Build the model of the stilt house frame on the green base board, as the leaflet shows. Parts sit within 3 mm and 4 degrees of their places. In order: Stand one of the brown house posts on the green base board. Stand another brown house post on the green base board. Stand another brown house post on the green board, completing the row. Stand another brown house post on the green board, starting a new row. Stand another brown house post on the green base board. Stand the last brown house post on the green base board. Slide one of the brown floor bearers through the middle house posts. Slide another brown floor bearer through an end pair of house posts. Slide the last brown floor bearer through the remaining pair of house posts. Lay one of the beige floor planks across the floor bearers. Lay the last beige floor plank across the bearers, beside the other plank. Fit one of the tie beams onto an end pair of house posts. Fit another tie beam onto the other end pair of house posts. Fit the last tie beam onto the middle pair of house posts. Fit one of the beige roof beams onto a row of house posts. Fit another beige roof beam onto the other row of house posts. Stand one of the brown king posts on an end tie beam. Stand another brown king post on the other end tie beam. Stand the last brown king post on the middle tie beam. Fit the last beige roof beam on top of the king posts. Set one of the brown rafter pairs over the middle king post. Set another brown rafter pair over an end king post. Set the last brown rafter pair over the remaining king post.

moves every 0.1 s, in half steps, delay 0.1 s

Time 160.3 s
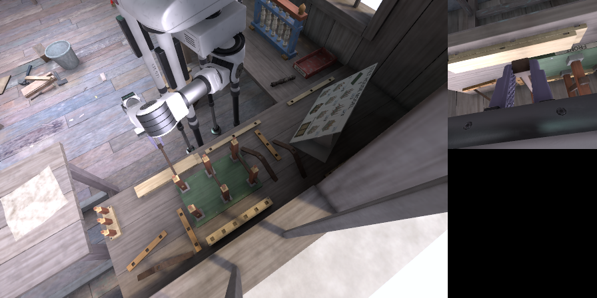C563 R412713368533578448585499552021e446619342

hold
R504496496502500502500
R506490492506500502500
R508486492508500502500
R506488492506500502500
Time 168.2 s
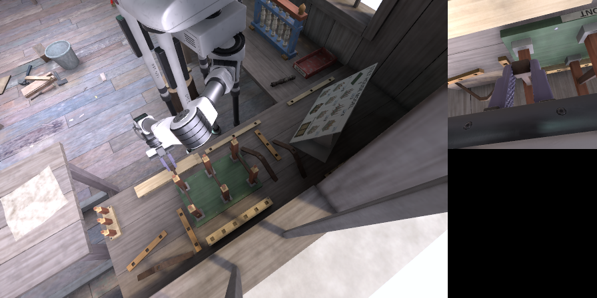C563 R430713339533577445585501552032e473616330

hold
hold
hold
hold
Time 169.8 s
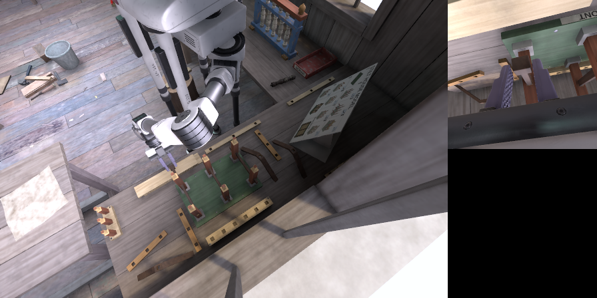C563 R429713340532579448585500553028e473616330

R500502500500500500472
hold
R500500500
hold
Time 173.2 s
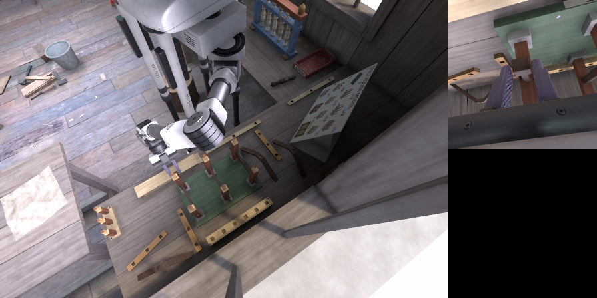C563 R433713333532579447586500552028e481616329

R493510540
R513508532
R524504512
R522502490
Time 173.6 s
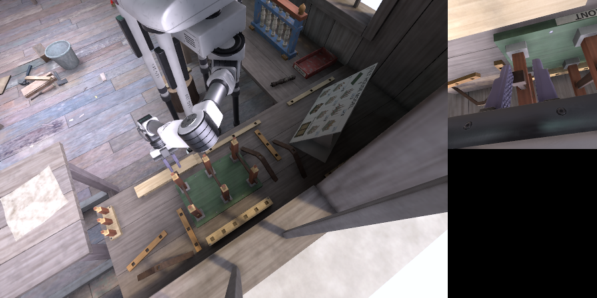C563 R434715339532579447586500551028e478618329

R518500476
R517500472
R514500474
R512500478
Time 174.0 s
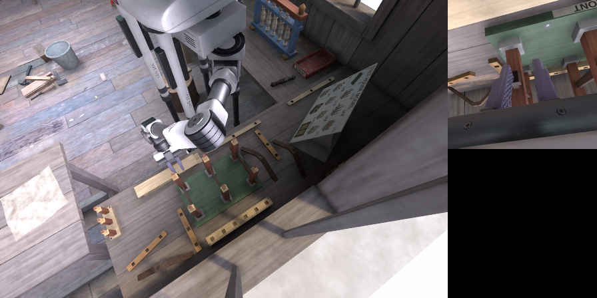C563 R438715334531579447586500552028e483616328

R508500488
hold
hold
hold
R492490512
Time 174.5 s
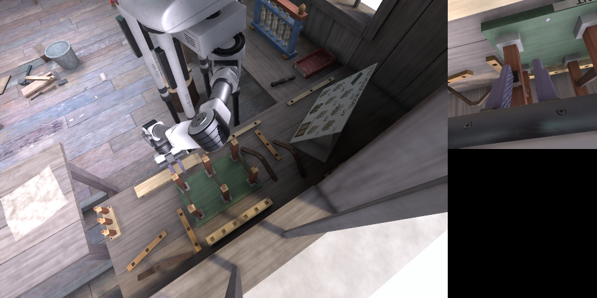C563 R439715333531579447586500552028e485616328

R484480526
R479476532
R481480530
R490490518
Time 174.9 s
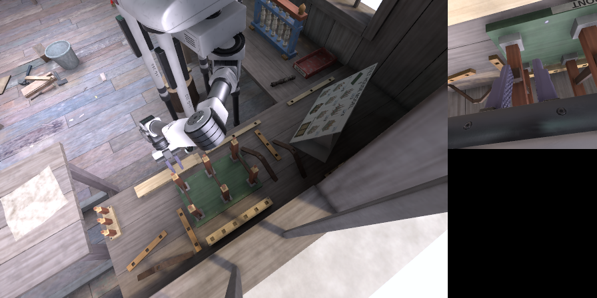C563 R435711338531579447586500552028e481615329

hold
hold
hold
hold
B497497497
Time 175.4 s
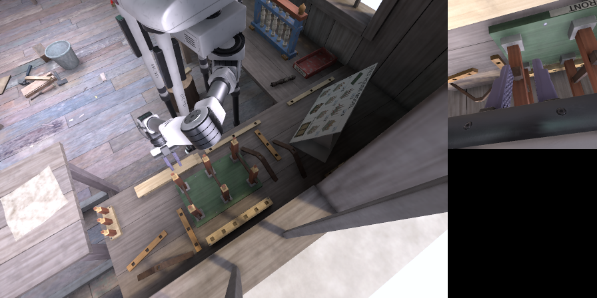C563 R435710339532579447586500552028e480615329

B488490487
B477481473
B466473460
B460469453
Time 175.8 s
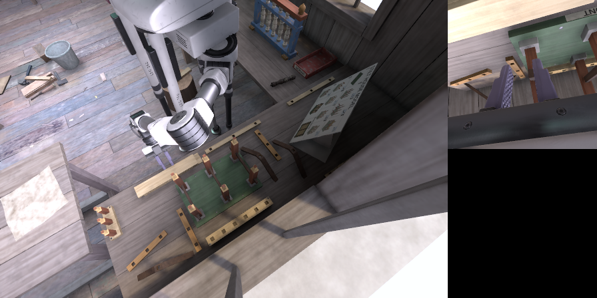C563 R417710342528579445589500546028e461615329

B459468452
B464471457
B473478467
B485488481
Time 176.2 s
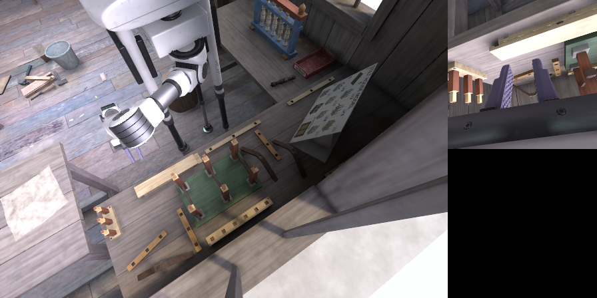C563 R383710351521579442594500534028e426615333

hold
hold
hold
hold
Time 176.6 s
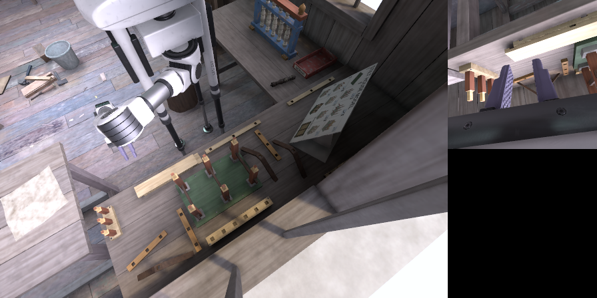C563 R381710352520579442594500533028e424615333

hold
hold
hold
R514502498502488506540
R528504497504474512540
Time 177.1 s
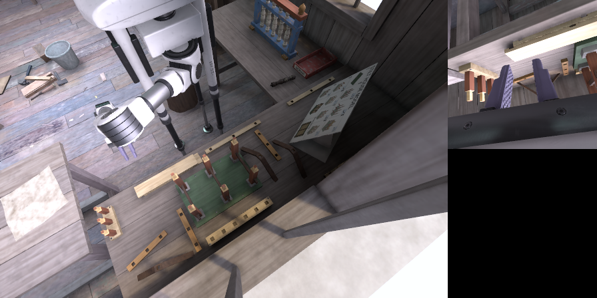C563 R382710352521579443593501536028e424615333

R544506493508458518540
R554506491508448524540
R560506491510442526540
R562508493510440526500
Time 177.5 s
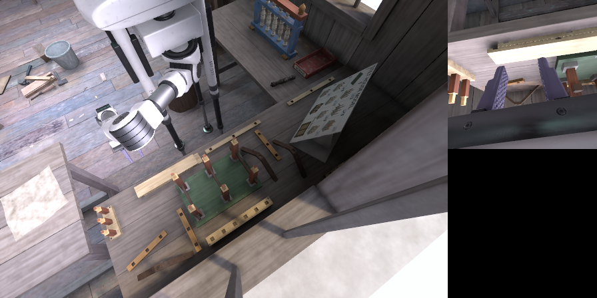C563 R390711350525585454578510562056e439616328

R560508493510438526500
R560508493510440526500
R558508491510440526500
R558508493510440526500
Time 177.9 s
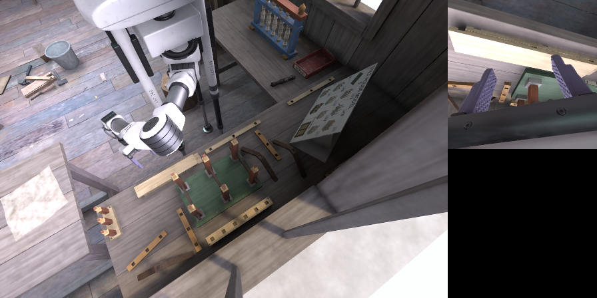C563 R403712349525593472541516590075e462617326

R558506493510440526500
R556506493510440526500
R554508491510440526500
R554508491510440526500
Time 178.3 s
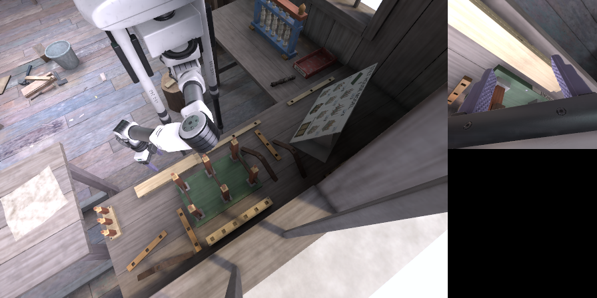C563 R414713346515598489496512599075e488620331

R552506491510440526500
R548508493508444524500e615528562
R536514493506458518500
R524522494504472512500
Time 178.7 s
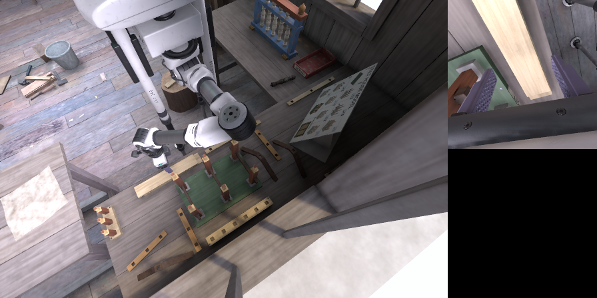C563 R424714344500600499455501589075e511625343

hold
R504506500500496502500
R500500500500500500500
hold
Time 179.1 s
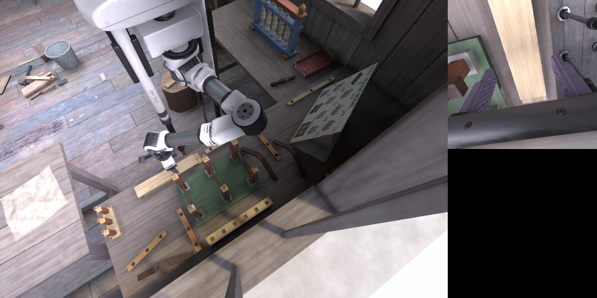C563 R426717343496600500448498585075e514627345

R500504500
R500522500
R498544500
R498558500
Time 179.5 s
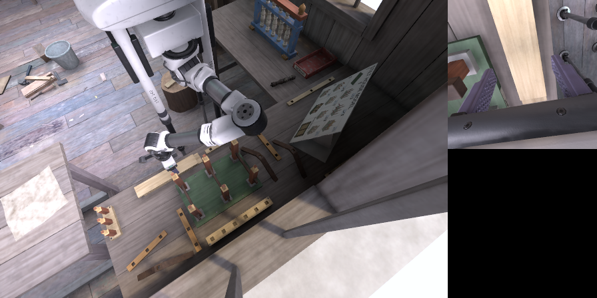C563 R426720343496600500448498585075e513630344

R500562500
R500552500
R500538500
R500520500
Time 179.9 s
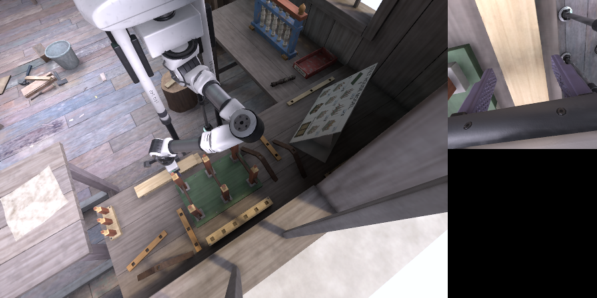C563 R426731343496600500448498585075e511637342

hold
hold
R500500500500500500460
R500500500500500500460
R500500500500500500460
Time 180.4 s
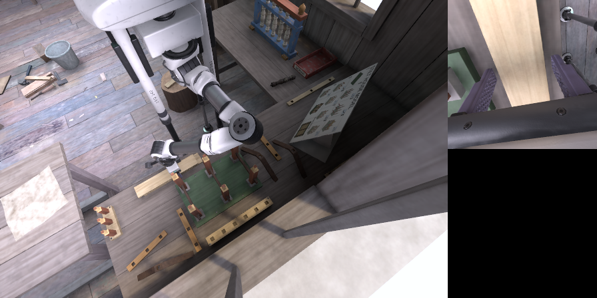C563 R426733343496600500448498585075e511638342

hold
R500500500500500500460
R500500500500500500490
R500500500500500500490
R500500500500500500490
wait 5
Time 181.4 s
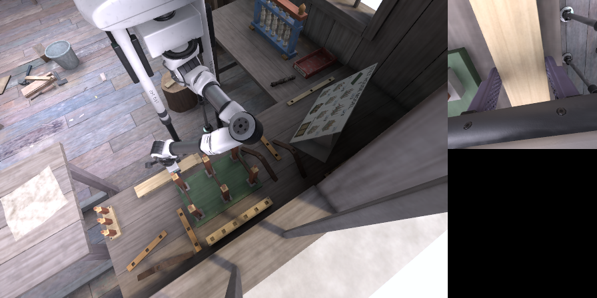C563 R426733343496600500448498585058e511638342

hold
hold
R502500498
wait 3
R500476500
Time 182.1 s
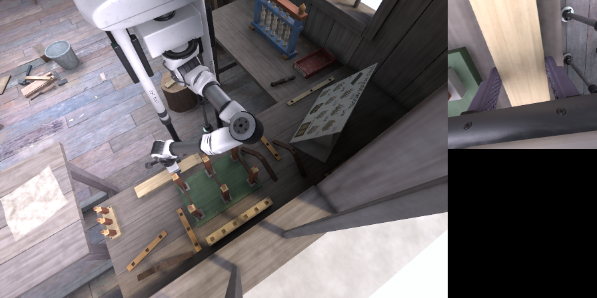C563 R426733343496600500448498585058e511637342

R500448500
R500416500
R500396500
R502386500
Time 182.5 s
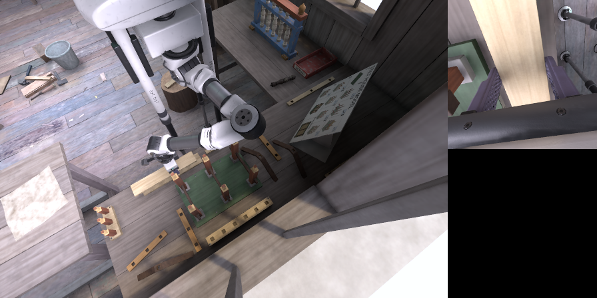C563 R426718343496600500448498585058e513627345

R502386500
R500384500
R504384500
R518390496
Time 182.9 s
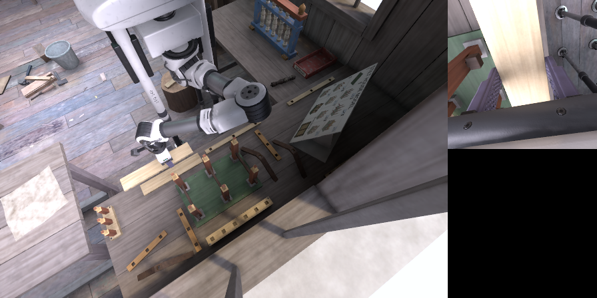C563 R427693343496600500448498585058e517613352

R536400491e545492553
R564424481e563530561
R590452476e573534579
R607478472e568530591
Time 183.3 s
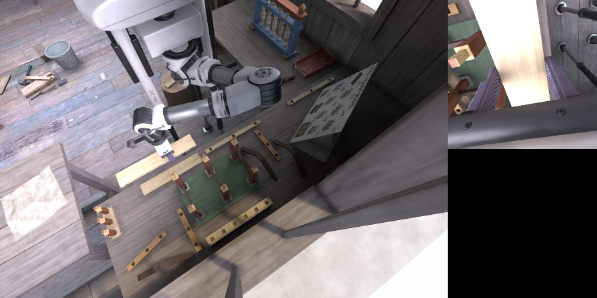C563 R440677339496600499448499585058e528615366

R611492472
R611500470
R613500470e536510589
R611500470e528504583
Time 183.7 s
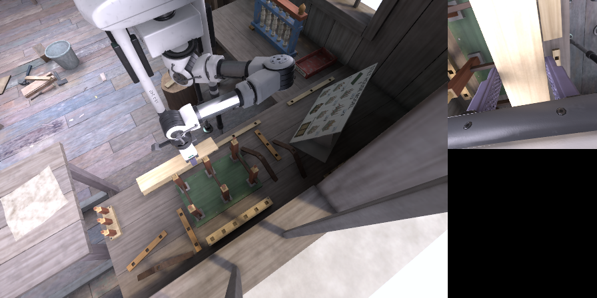C563 R466676332497600498448500585058e539619385

R611502470
R609514470
R603530472
R580560478
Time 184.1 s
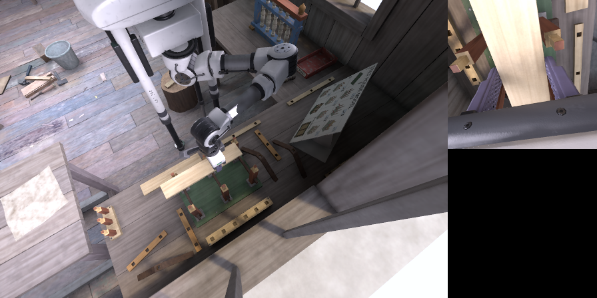C563 R488680326497600498448501585058e544624398

R556588483
R530604491
R510604496
R500584500
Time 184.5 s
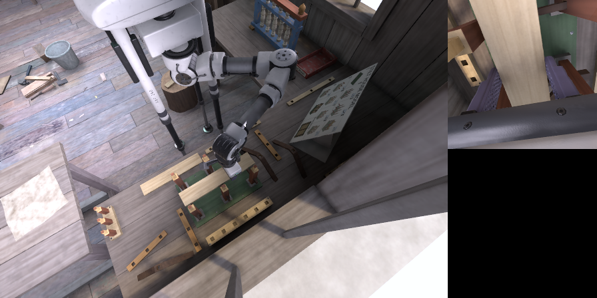C563 R494699324498600498447501585058e545634400

R498560500
R498530500
R498510500
hold
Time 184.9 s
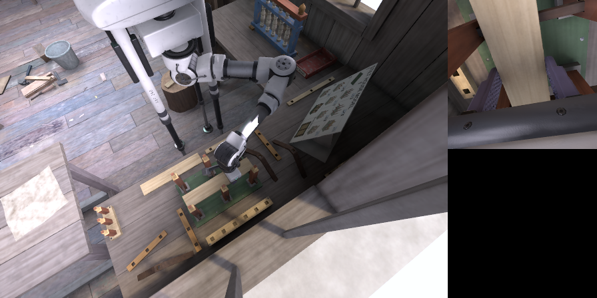C563 R494707324498600497447501585058e546637400

hold
R500500498
R502502496
R504504492
R506504490
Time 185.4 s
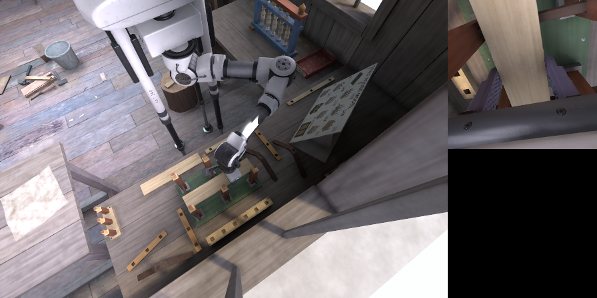C563 R494708323498600497447501585058e545638399

R504504492
R504506494
R502508496
R500508498
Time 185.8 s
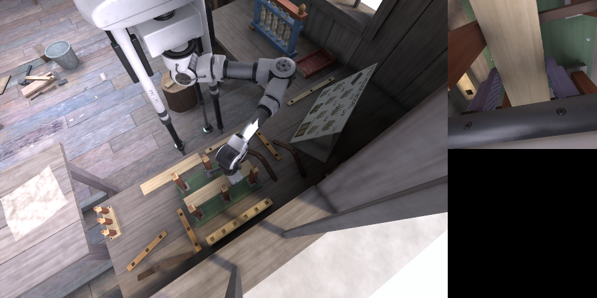C563 R495709322498600497447501585058e545638398

R500506500
R500504500
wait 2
R500500500500500500510
hold
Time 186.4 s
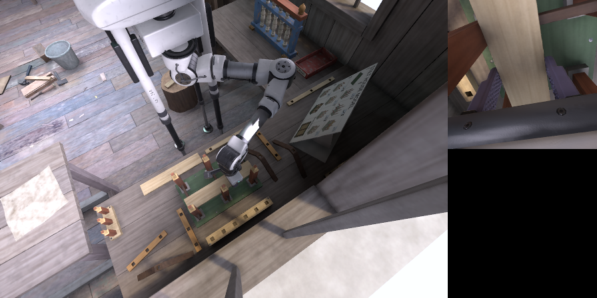C563 R495710322498600497447501585058e545639398

hold
hold
hold
hold
R500478500
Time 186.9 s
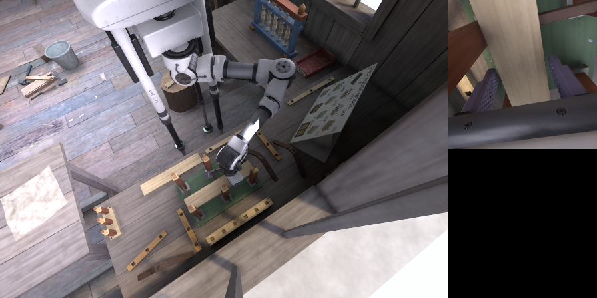C563 R495710322498600497447501585068e545639398

R500450500
R500420500
R500402500e496454504
R500392500e496452506
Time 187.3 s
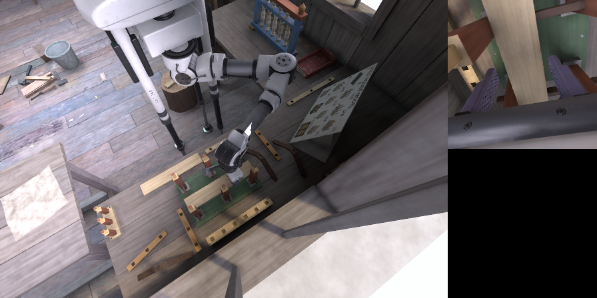C563 R495695322498600497448501585068e545632399

R500390500e494452504
R502388500
R498390502502500500506
R482398508
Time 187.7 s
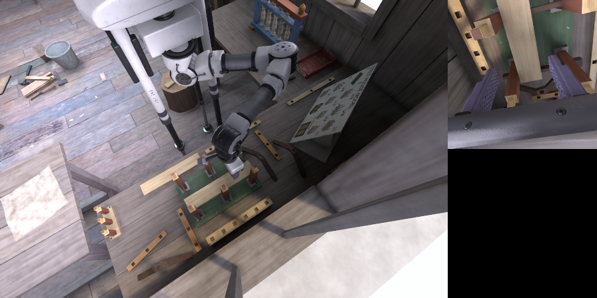C563 R496672322498600497448501585068e544621400

R460420515
R438476523
R423532529
R419566530
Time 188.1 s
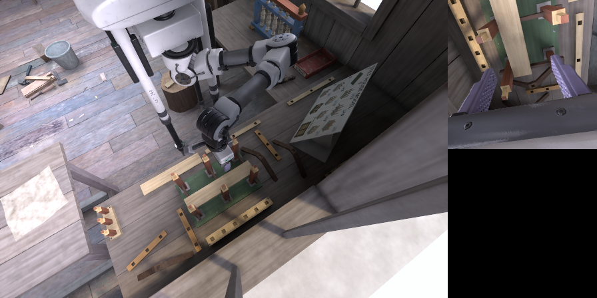C563 R484665327498600498448501585074e542615397

R421576529
R423576529
R423576529
R423576529
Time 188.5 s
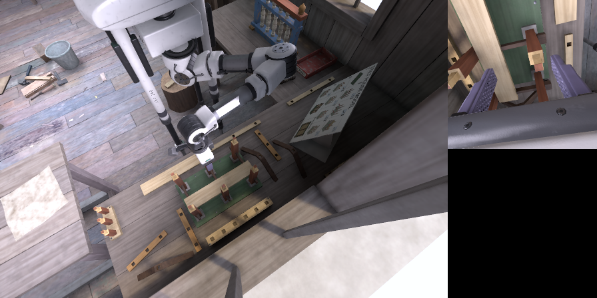C563 R467681333498600498448500585074e540619388

R423576527
R423574527
R425574527
R425574527498500500500e462538415
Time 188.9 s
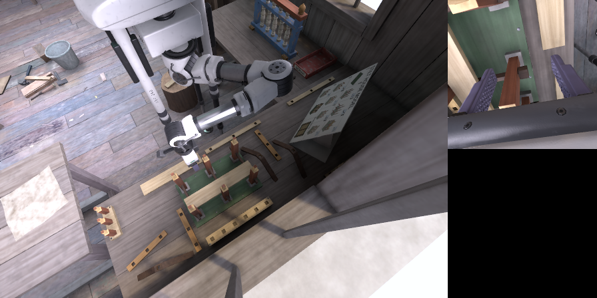C563 R451697339497600499448499585074e535623373

R425574527
R428574525
R436572523
R452560517
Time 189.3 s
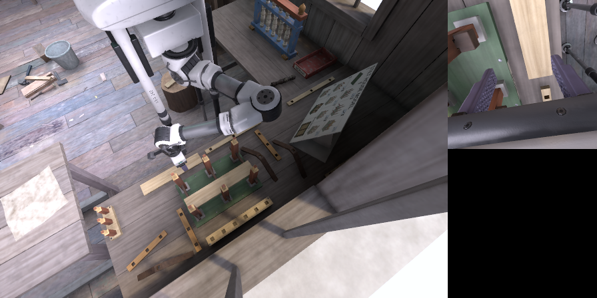C563 R436712344497600499448499585074e525633355

R472546511
R488524506500500502500
R496508502
hold
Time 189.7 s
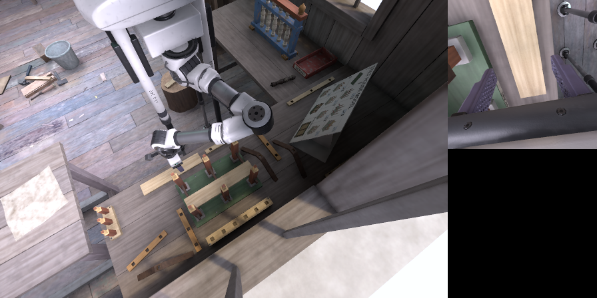C563 R432719346496600500448498585074e521637351

hold
R500522500
R500544500
R500560500
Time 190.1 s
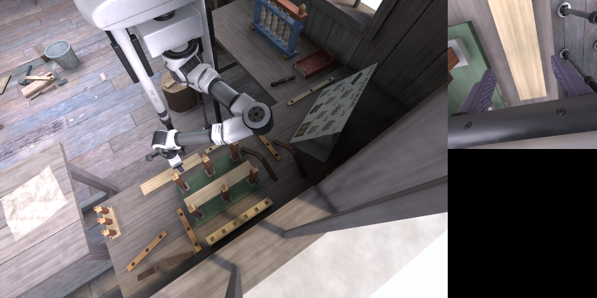C563 R432723346496600500448498585074e521640350

R500562500
R500554500
R500538500
R500520500
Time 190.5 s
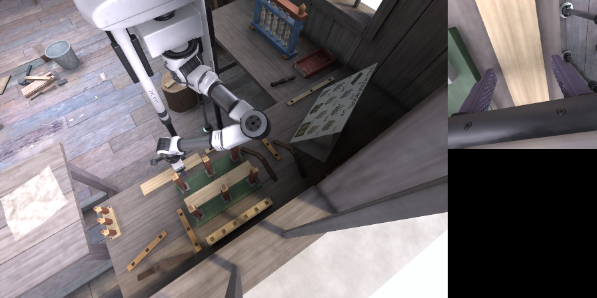C563 R431734346496600500448498585074e520646349

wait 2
R500498500500500500460
R500498500500500500460
R500500500500500500460
hold
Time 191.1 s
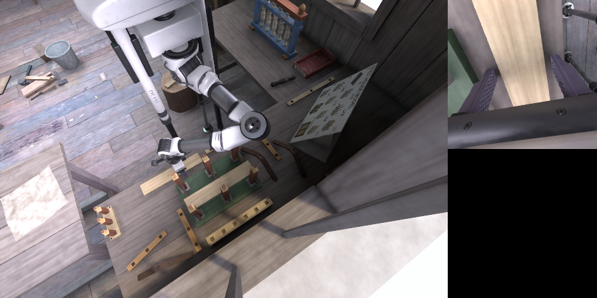C563 R431735346496600500448498585069e519647349

R500500500500500500460
R500500500500500500490
R500500500500500500490
R500500500500500500490
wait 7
R502476498
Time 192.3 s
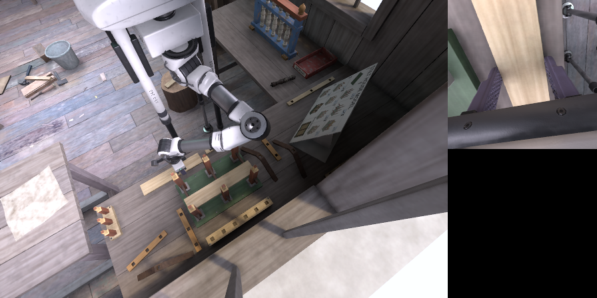C563 R431735346496600500447498585058e520647349

R502448496
R502420488502500498500
R502402480504500498500
R505390472504502496500
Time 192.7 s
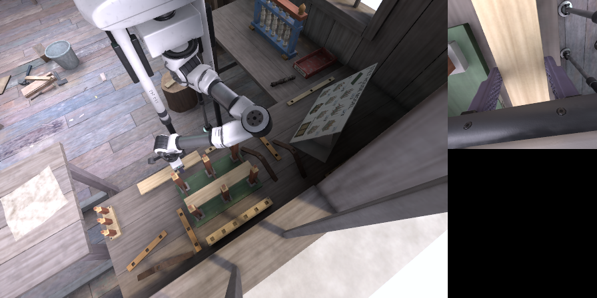C563 R432717343497600502448497585058e521637350

R507388470504502496500e504438512
R507390472504502496500e506444514
R509390472504500498500e502448516
R512390474504500498500e506448520
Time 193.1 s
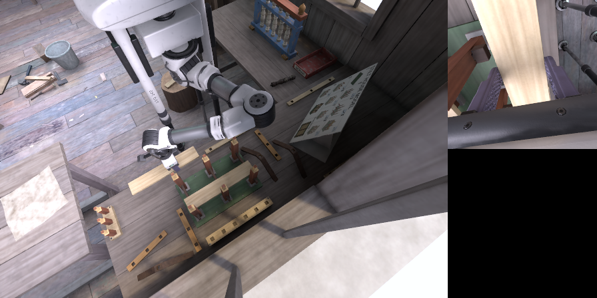C563 R434697338500600504449497586058e522625353

R518390476502500498500e508450526
R532396485498500498500e519454540
R550404493494500498500e533466557
R574426505490500500500e554482585
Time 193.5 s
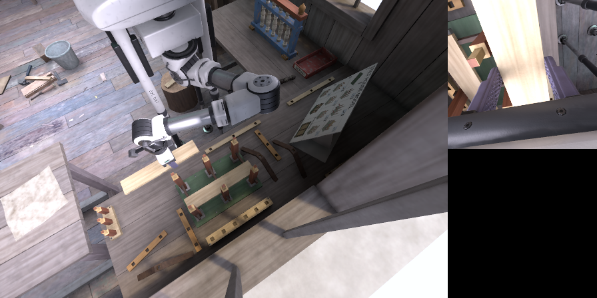C563 R441675334501600503449498586058e526615361

R592452510488498502500
R604476500488496502500
R608488484490496500500
R609498470494496498500
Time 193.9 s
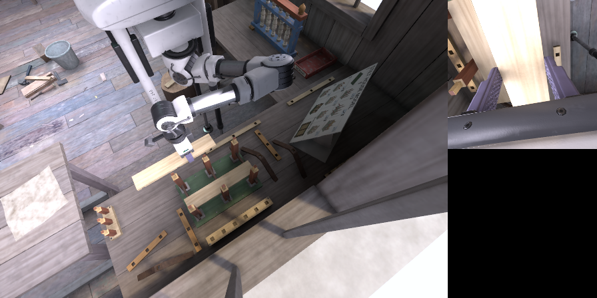C563 R465668333501600493447507585058e538618383

R607508464496496496500
R599534470496498496500
R586560482
R562584501
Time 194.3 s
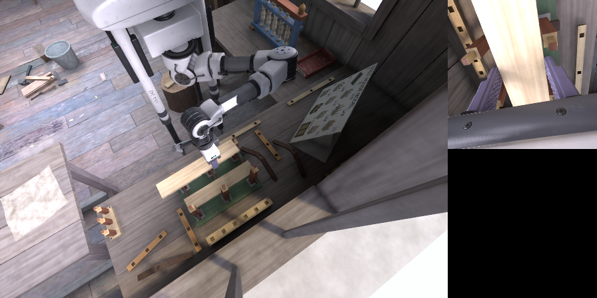C563 R483674328503600491446509584058e544625397

R538600517498502500500
R520606522498504500500
R510600520498504502500
R504582514e506550522
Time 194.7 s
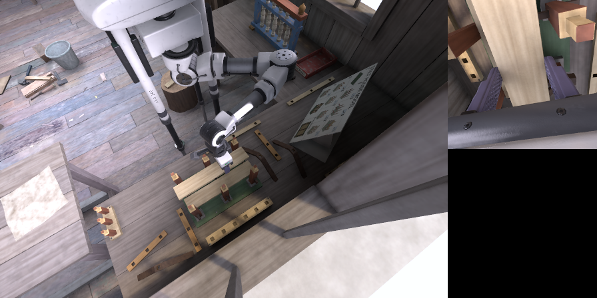C563 R489695331503599490447510584058e546636405

R502558508
R500530504
hold
hold
